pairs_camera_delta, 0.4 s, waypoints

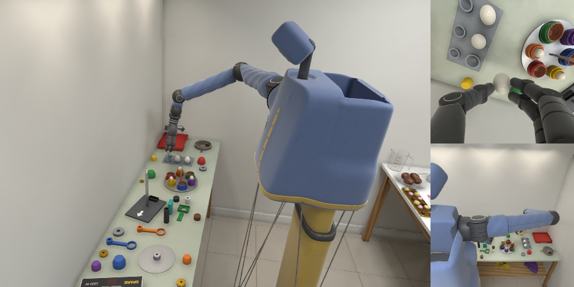R -317 28 2168, -24 92 30, 30 36 -88, 28, tips 0 -27 176, 15 24 178, -15 23 177. Base. Camera 1979, 8 -89 -46

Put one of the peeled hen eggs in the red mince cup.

position x=+24 y=+64 z=-104 rotation rx=-0.7 ry=+0.5 rz=+0.0 grip=-15 thumb thumb_x=+0 thumb_y=+3 thumb_z=-1 index index_x=+0 index_y=-3 index_z=-1 middle middle_x=+0 middle_y=+0 middle_z=+0 | base forward=+0 left=+0 turn_left=+0.0
